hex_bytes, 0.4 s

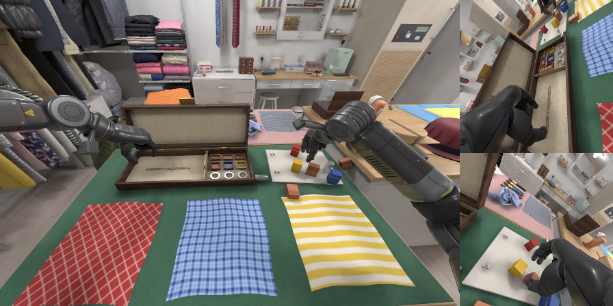R 285 358 425, 2 100 3, 20 -4 98, 35, tips 15 22 125, 24 72 126, 6 72 126, -10 41 66, -21 39 59. L -283 342 385, -10 98 14, -79 1 -61, 26, tips 15 -19 124, 15 -75 125, 6 -43 74, -10 -40 66, -21 -39 59. Base. Head -3 30. Camera 1270, 1 64 77, 100 -1 0

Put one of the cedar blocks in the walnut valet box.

61A84693987283CA419AF8008008007F480B8008018118018008008008008008008027FC7FF800800800BC0800800800800800800800800800800800800800800800800800800800800
